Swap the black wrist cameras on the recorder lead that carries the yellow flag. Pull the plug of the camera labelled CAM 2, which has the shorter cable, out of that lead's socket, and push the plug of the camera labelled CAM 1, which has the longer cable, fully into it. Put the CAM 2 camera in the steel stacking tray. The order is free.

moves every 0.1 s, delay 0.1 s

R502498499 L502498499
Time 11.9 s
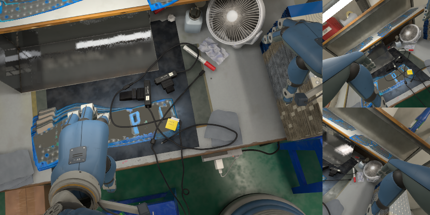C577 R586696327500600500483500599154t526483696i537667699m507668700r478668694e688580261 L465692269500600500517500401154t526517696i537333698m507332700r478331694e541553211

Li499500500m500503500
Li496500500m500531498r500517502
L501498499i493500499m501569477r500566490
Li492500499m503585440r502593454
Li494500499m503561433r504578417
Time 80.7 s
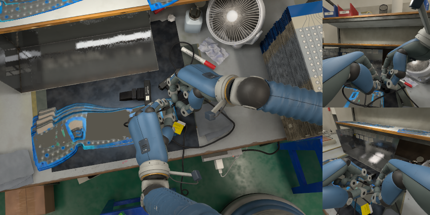C577 R515744313467590473454510588000t529562677i534586679m511572601r481570589e658676265 L504740307533572562555539426000t528440697i532411700m511428601r481431590e532610216

R501498499500500499500 L487511515506509487500
L488514519507510484500
R502498499 L488514522507511483500
L488514520507511483500
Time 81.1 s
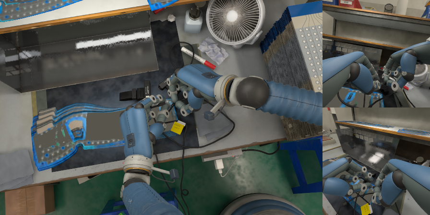C577 R515744314467591473454510588000t529562677i534586679m511572601r481570589e658676265 L501744314553560560551535421000t528440697i532412700m511428601r481431590e511623215

L490512517507509485500
L492511512506507488500t501475491i503526489
L495510509504503492500
L496511507502501496500
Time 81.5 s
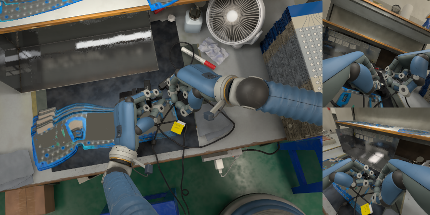C577 R515744313467591473454510588000t529562677i534586679m511572601r481570589e658675265 L498748319568547557547532418000t527439697i533412700m511428601r481431590e500638216

L498512505
L499512503
L500509501
R501498498
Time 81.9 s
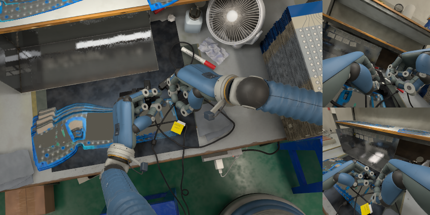C577 R515744314468591473454510588000t529562677i534586679m511572601r481570589e658675265 L497752320569545557547531418000t523438697i534412700m511428601r481431590e499642217

hold
hold
hold
hold
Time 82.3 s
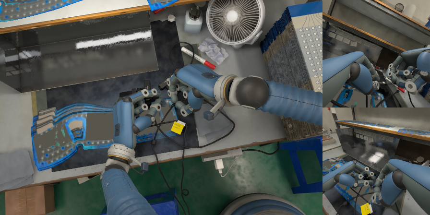C577 R515744313468590472454510588000t529562677i534586679m511572601r481570589e658676265 L497753320568545557548532418000t522438697i534413700m511428601r481431590e498643218

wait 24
Rt504509496
hold
hold
hold
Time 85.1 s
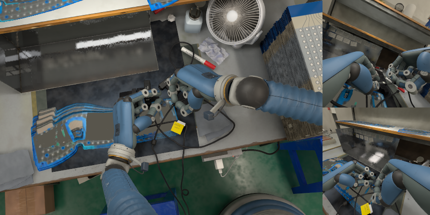C577 R515744313468590472454510588000t530562677i534586679m511572601r481570589e658676265 L497753320568546557548532418000t522438697i534413700m511428601r481431590e498643218

hold
hold
hold
hold
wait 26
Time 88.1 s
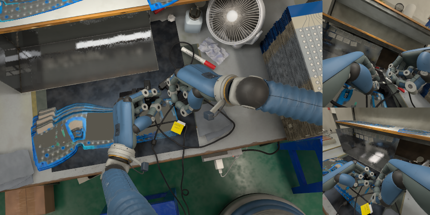C577 R515744313468590472454510588000t530562677i534586679m511572601r481570589e658676265 L497753320568546557548532418000t522438697i534413700m511428601r481431590e498643218

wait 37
Lt506484495i500518493m500501504r500502504
Lt505497499i498504497m500501509r500504510
Lt504507501i497493500m500504514r500501511
Lt505508501i498491500m500502513r500501510
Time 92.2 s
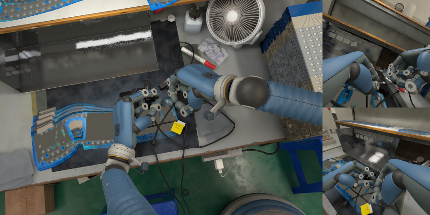C577 R515744313468590472454510588000t530562677i534586679m511572601r481570589e658676265 L497753320568546558548532418000t522439697i532412700m511429606r482433594e498643218

Lt503507501i497492501m500500509r500501509
Lm500499503r500502506
Lt500501500i499500500m500499502
Lt499499500
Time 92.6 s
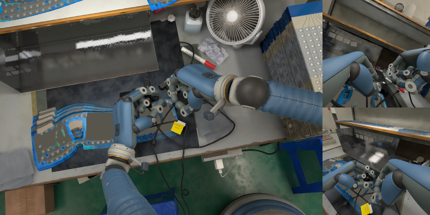C577 R515744313468590472454510588000t530562677i534586679m511572601r481570589e658676265 L497753320568546558548532418005t527447698i529402700m511431619r482435607e498643218

L499498500501502503500
L497497500501505506500
Rt502509495 L495497501500507509500
L494497500500507510500
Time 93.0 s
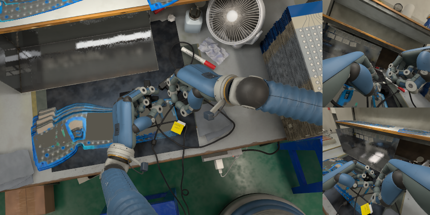C577 R515744313468590472454510588000t530562677i534586679m511572601r481570589e658676265 L497753321568547557546534418004t526447698i529403700m511430620r482436607e499644218

L494497501500507510500
L494498500500506509500r500500499
L496498500500505507500
hold
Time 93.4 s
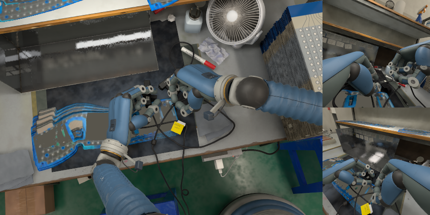C577 R515744313468590472454510588000t530561677i534586679m511572601r481570589e658676265 L494753321567555551534538414004t526447698i529403700m511430620r482436607e500644220

L501497499
hold
hold
hold
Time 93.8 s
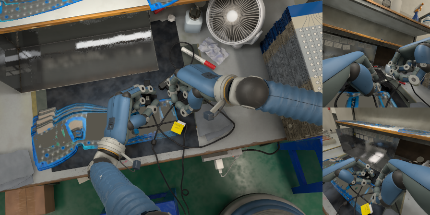C577 R515744313468590472454510588000t530561677i534586679m511572601r481570589e658676265 L494753321566557549531539413004t526447698i529403700m511430620r482436606e501644220

hold
hold
L502500502496498503500
L503503504491496507500
L504504507488495510500
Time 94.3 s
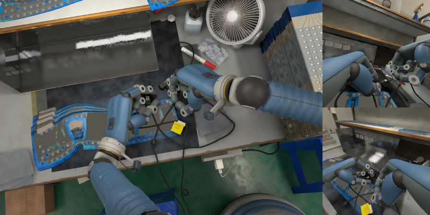C577 R515744313468590472454510588000t530561677i534586679m511572601r481570589e658676265 L493754321566557549531538413004t526447698i529403700m511430620r482436606e501643220

L503504505488496510500
L502501501491498507500
R502498498 L500499495495501503500
L499497491498503500500
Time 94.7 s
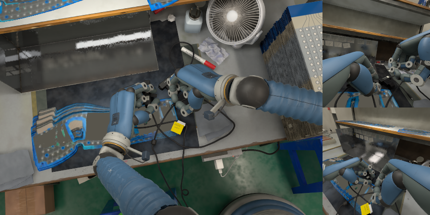C577 R515744313468590472454511588000t530561677i534586679m511572601r481570589e658676265 L494756322557569544532530410004t526447698i529403700m511430620r482436606e510636224

L499496488499504498500
L499496488499504497500
L500496489499504497500i500501500
L500496490499504498500
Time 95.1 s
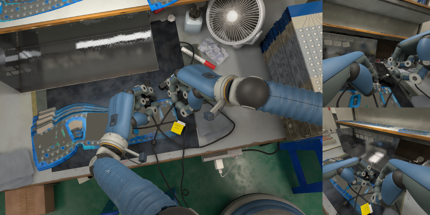C577 R515744313468591472454510588000t530561677i534586679m511572601r481570589e658675265 L493756319560570540529527408004t526447698i529403700m511430620r482436606e509636223

L500497492499504498500
L500497494
L501498497
hold
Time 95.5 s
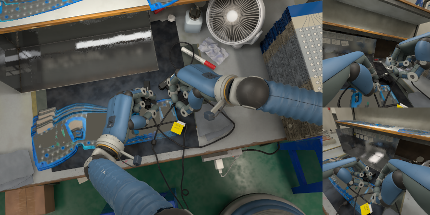C577 R515744313468590472454510588000t530561677i534586679m511572601r481570589e658675265 L493755316563569536526526407004t526447698i529404700m511430620r482436606e508637222

hold
hold
hold
L500497500500505502500
L499497501500511503500
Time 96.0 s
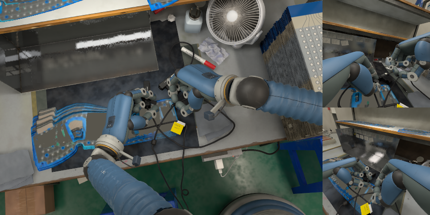C577 R515744313468590472454510588000t530561677i534586679m511572601r481570589e658675265 L493755316563569536526526407004t526447698i529404700m511430620r482436606e508637222

L499497503500515504500
L499498502499516504500
L499498501500511503500
hold
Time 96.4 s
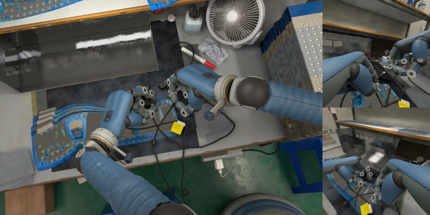C577 R515744313468591473454510588000t530561677i534586679m511572601r481570589e658675265 L493755317565571527511526404004t526447698i529404700m511430620r482436606e507641225

hold
Lt500496500i500504500
Lt500495500i501505500
Lt500495500i501505500
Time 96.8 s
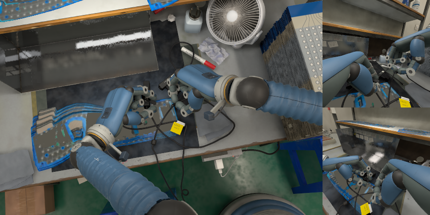C577 R515744313468591472454510588000t530561677i534586679m511572601r481570589e658675265 L492755316565572524506526404001t526445698i529405700m511430620r482436606e507643225

Lt500499500i500502500
Lt501495498i501506498m500500498r500500498
Lt501491497i502510497m500501495r500500495
Lt501489497i502512497m500501495
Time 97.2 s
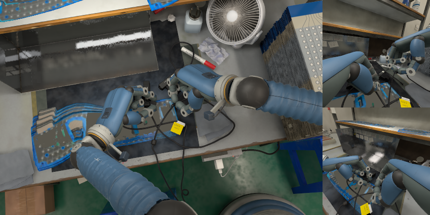C577 R515744313468590472454510588000t530561677i534586679m511572601r481570589e658675265 L492755317565572524506526404000t526443698i529407701m511430620r482435606e507643225

Lm500501495r500500495
Li501510497m500500495r500500495
Lm500500495
Lm500500495r500499496
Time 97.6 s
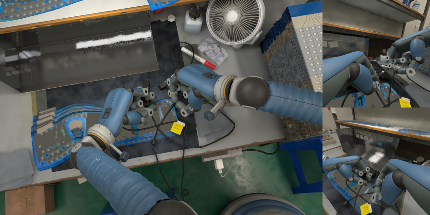C577 R515744313468590472454510588000t530561677i534586679m511572601r481570589e658675265 L492755316565572524506526404000t526442698i530409701m511431613r482435599e507643225

Lm500500495r500499496
hold
Lm500500495r500499496
hold
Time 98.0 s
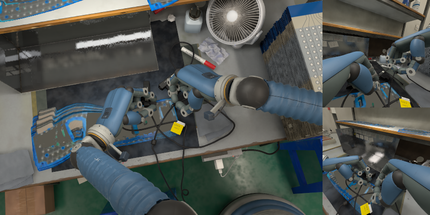C577 R515744313468590472454510588000t530561677i534586679m511572601r481570589e658675265 L492755316565572524506526404000t526442698i530409700m511431606r482434594e507643225

Lm500499497r500498497
Lm500498498r500498498
hold
hold
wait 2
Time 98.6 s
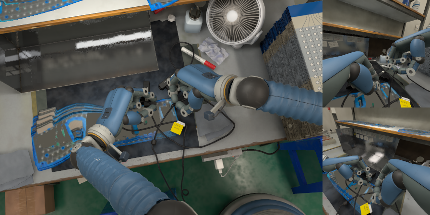C577 R515744313468590472454510588000t530561677i534586679m511572601r481570589e658675265 L492755316565572524506526404000t526442698i530409700m511429602r482432590e507643225

hold
hold
hold
hold
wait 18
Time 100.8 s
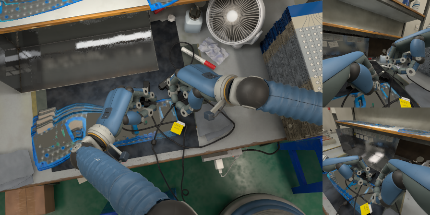C577 R515744313468590472454510588000t530561677i534586679m511572601r481570589e658675265 L492755316565572524506526404000t526442698i530409700m511429602r482432590e507643225

hold
hold
hold
hold
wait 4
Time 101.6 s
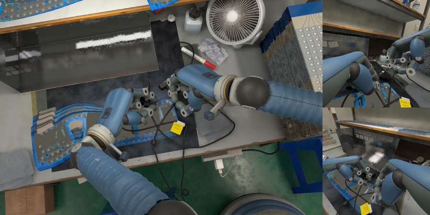C577 R515744313468590472454510588000t530561677i534586679m511572601r481570589e658675265 L492755316565572524506526404000t526442698i530409700m511429602r482432590e507643225

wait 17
Lt503490497m500499499r500499500
hold
hold
hold
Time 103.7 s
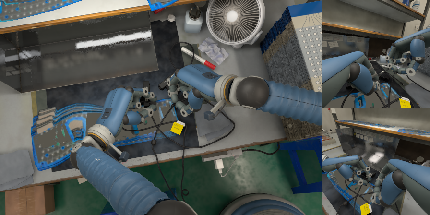C577 R515744313468590472454510588000t530561677i534586679m511572601r481570589e658675265 L492755316565572524506526404000t526442698i530409700m511428601r482431590e507643225

hold
hold
hold
hold
hold
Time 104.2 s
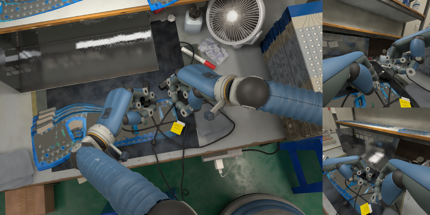C577 R515744313468590472454510588000t530561677i534586679m511572601r481570589e658675265 L492755316565572524506526404000t526442698i530409700m511428601r482431590e507643225

hold
hold
hold
hold
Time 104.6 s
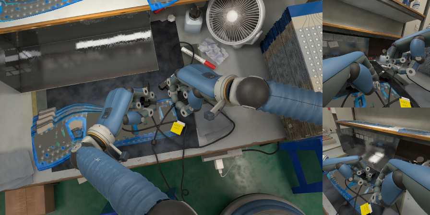C577 R515744313468590472454510588000t530561677i534586679m511572601r481570589e658675265 L492755316565572524506526404000t527442698i530409700m511428601r482431590e507643225

hold
hold
hold
hold
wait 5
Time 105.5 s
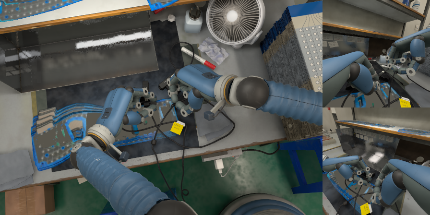C577 R515744313468590472454510588000t530561677i534586679m511572601r481570589e658675265 L492755316565572524506526404000t527442698i530409700m511428601r482431590e507643225

hold
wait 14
L508496503
L515495506500500501500
L522495509500500504500
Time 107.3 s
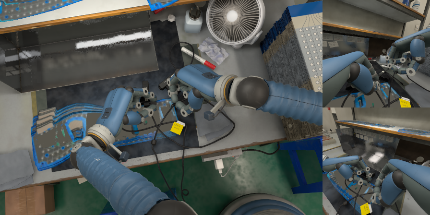C577 R515744313468590472454510588000t530561677i534586679m511572601r481570589e658675265 L492755317565572524506526404000t527442698i530409700m511428601r482431590e507643225

L525497508500500507500
L525499508500499509500
L522501507501500509500t501490498i502510497
L513502505501500507500
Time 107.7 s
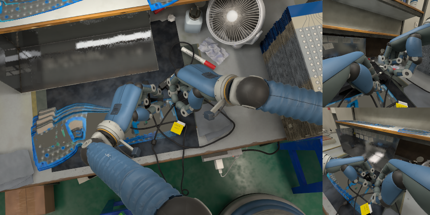C577 R515744313468590472454511588000t530561677i534586679m511572601r481570589e658675265 L500755320560577524505527404000t527442698i530409700m511428601r482431590e515637228

L505502503t500492498i501508497
L499501501t501497499i500503499
Lt501501499i500499500
L500498499500500500500t501502499i500498500
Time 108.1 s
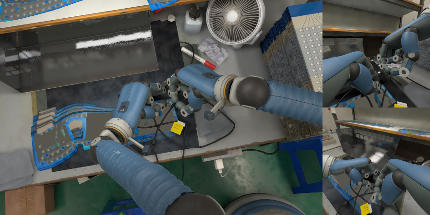C577 R515744313468590472454511588000t530561677i534586679m511572601r481570589e658675265 L502757321556579525503528404000t526442698i530409700m511428601r482431590e517636229

Lt501503500i500497500
Lt500503500i499496500
Li499497500
hold
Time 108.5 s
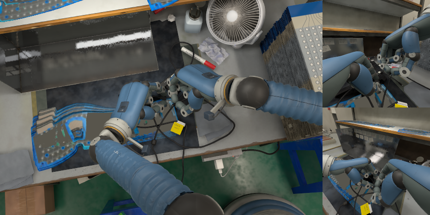C577 R515744313468590472454510588000t530561677i534586679m511572601r481570589e658675265 L502757321556579525503528404003t527446698i530406700m511428601r482431590e517636229

Li500499500m500502508r500503507
Li500499500m500501506r500504510
Lm500501512r500504511
Lm499500507r500501509
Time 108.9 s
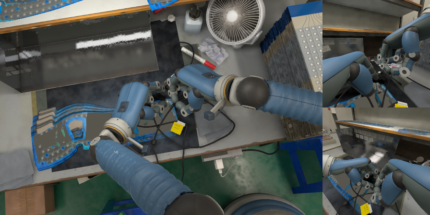C577 R515744313468590472454510588000t530561677i534586679m511572601r481570589e658675265 L502757321556579525503528404004t527447698i529403700m511430607r482434596e517636229

Lm499499506r500500506
Lm500500504
Lm500500504r500500502
Lm500500503
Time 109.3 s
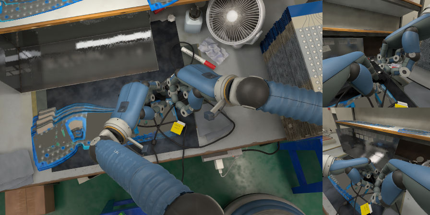C577 R515744313468590472454510588000t530561677i534586679m511572601r481570589e658675265 L502757321556579525503528404004t527447698i529403700m511430616r482435606e517636229

Lm500500503
hold
hold
hold
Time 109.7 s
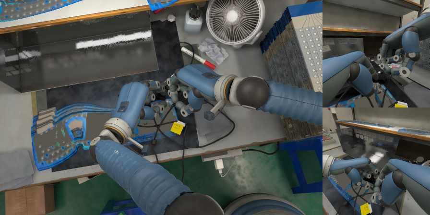C577 R515744313468590472454510588000t530561677i534586679m511572601r481570589e658675265 L502757321556579525503528404004t527447698i529403700m511430619r482435606e517636229

Rt501510496
L501499500500500502500
L500500501501502506500
L500502502502504511500
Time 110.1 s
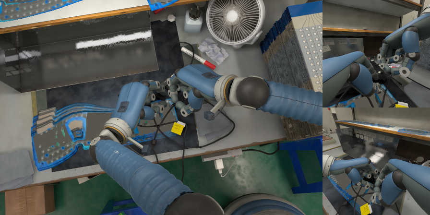C577 R515744313468591472454510588000t530562677i534586679m511572601r481570589e658675265 L502757322555580525503528404004t527447698i529403700m511430620r482435606e517636229

L499503503502506514500
L500504503502506514500
L499503503502505511500
L500503501502503508500t499500501
